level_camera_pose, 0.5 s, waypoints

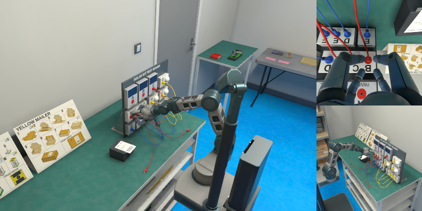R -98 1008 1450, -68 59 44, -73 -57 -37, 40, tips 0 -28 157, 28 0 158, 0 30 157, -30 0 157. Base. Camera 1214, 2 53 85, 100 -4 0
R476752612432559544427443463040t500500500i500500500m500500500r500500500 B500500500

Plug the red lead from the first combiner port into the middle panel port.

R490743593436575517431453445040t500499500
